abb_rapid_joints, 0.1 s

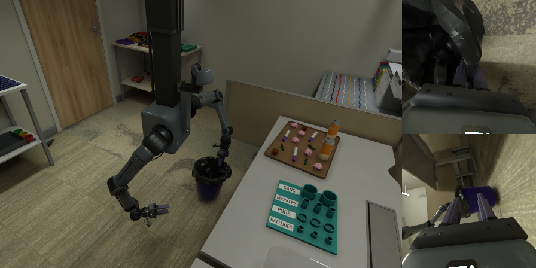R joints -39 24 -49 60 35 66 -71, 31 -143 231, 78 62 -10, -8 -6 -99, 41. L joints 52 78 -109 103 -31 1 82, 253 388 290, -1 -34 -94, 42 85 -31, 17. Torso joints 13. Base. Camera 577 -1094 1581, -27 79 -56, 94 35 4
T_ROB_R: MoveAbsJ [-38.6,23.8,-48.5,60.1,34.8,65.8,-71.4], vmax, fine, tool0;
T_ROB_R: g_MoveTo 40.5;
T_ROB_L: MoveAbsJ [52.1,78.3,-108.6,103.4,-30.8,1.1,81.6], vmax, fine, tool0;
T_ROB_L: g_MoveTo 16.8;
Set_torso [13.0];
Set_base [0.0,0.0,0.0];

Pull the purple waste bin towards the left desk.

T_ROB_R: MoveAbsJ [-38.5,23.7,-48.6,60.1,34.8,65.7,-71.5], vmax, fine, tool0;
T_ROB_L: MoveAbsJ [52.3,78.4,-108.5,103.0,-31.2,2.2,81.5], vmax, fine, tool0;
T_ROB_L: g_MoveTo 10.9;
Set_base [3.8,-0.8,0.1];
